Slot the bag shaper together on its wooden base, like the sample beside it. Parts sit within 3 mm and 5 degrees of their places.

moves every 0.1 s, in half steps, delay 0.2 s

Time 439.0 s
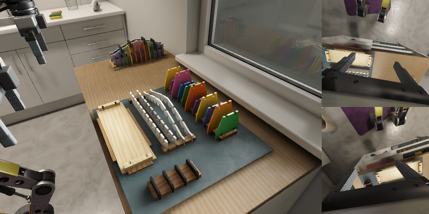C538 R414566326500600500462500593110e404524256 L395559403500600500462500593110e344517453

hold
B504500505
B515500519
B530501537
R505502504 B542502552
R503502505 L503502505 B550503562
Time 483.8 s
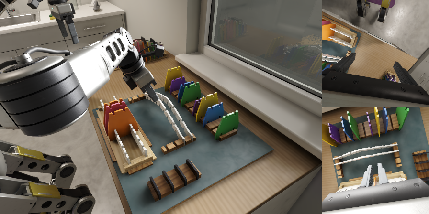C538 R488591382535592517546499411016e457531300 L403559443500600500436500577110e339517475

R605500530500500500500e514500561
R604500528e515506570
R602500529500500500500
R598500527
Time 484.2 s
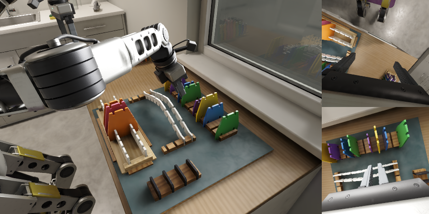C538 R510591388534593517546500411016e460531312 L403559443500600500436500577110e339517475

R591502526
R569508520
R545514514500500500500
R522522506
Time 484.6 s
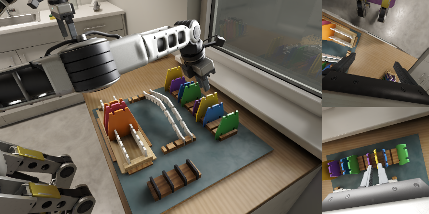C538 R530591393533593517546500411016e462535330 L403559443500600500436500577110e339517475

R508528502
R501520502
hold
R500500500
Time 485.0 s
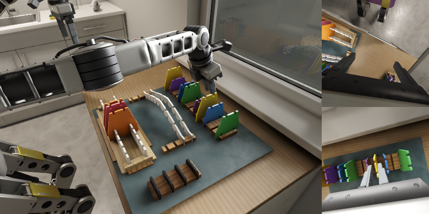C538 R534596394533593517546500411016e462540338 L403559443500600500436500577110e339517475

hold
hold
R500508500
R502516499
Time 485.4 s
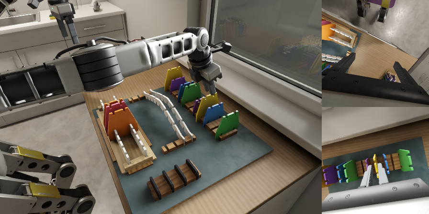C538 R534596395533593517546500411016e462540338 L403559443500600500436500577110e339517475

R502528499
R500538500
R498536501
R500522500
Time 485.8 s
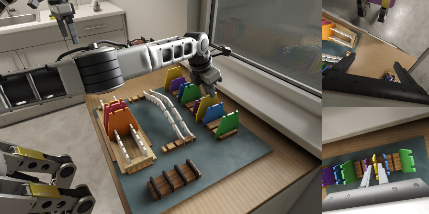C538 R535601394533593517546500411016e462542338 L403559443500600500436500577110e339517475

R500510500
hold
hold
R500500500500500500484
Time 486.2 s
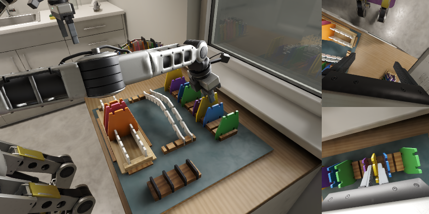C538 R535605395533593517546500411016e463545338 L403559443500600500436500577110e339517475

hold
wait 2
R500496500
R500476500
R500450500
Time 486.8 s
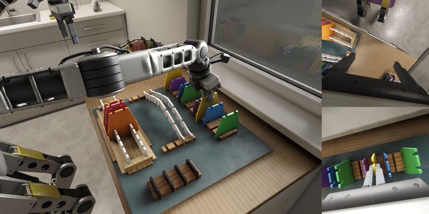C538 R535605395533593517546500411005e463545338 L403559443500600500436500577110e339517475

R488422495
R473406490
R450422480
R427454473e491452415
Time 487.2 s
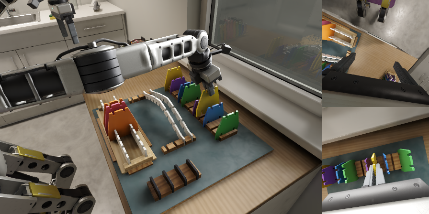C538 R534595394533593517546500411005e462540336 L403559443500600500436500577110e339517475

R414484466
R407498466
R407506466
R407506466
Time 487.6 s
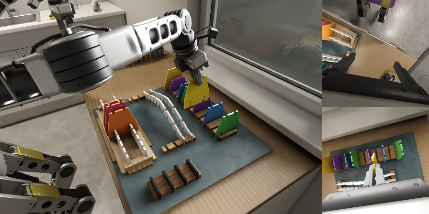C538 R520584389534592517546500411005e461530320 L403559443500600500436500577110e339517475

R407506466
R407506466
R407508466e481504446
R407506466
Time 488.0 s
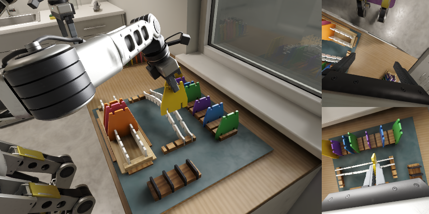C538 R500585381534592517546500411005e457529304 L403559443500600500436500577110e339517475

R407506466
R407506466
R409506467
R416506470
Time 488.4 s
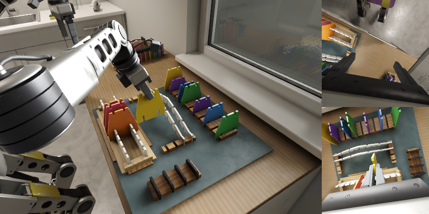C538 R480586374534592517546500411005e453532293 L403559443500600500436500577110e339517475

R436504477
R457504485
R478514494
R494522497e500502500
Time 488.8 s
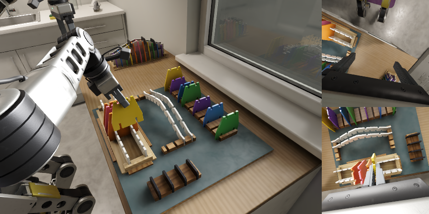C538 R462586368534592517546500411005e451535286 L403559443500600500436500577110e339517475

R499518498e499498498
R500506500
hold
hold
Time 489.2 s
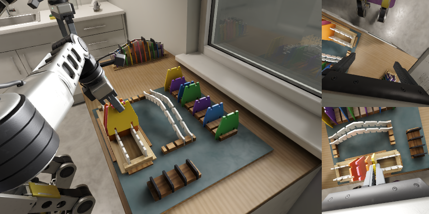C538 R460590367533593517546500411005e450535286 L403559443500600500436500577110e339517475

R501504502
R503510501500502500500
R503516501
R500520500
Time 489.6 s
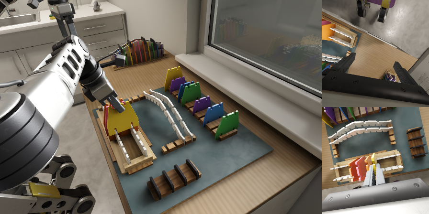C538 R460591367533593517546500411005e450535286 L403559443500600500436500577110e339517475

R498526501
R500534500
R500540500e505522501
R500540500
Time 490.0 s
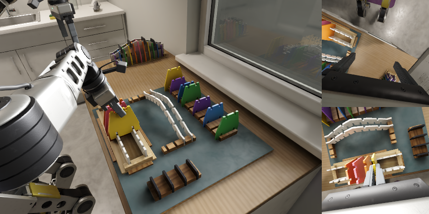C538 R460596367534593517545500411005e451536287 L403559443500600500436500577110e339517475

R500532500
R500520500
R500510500
hold
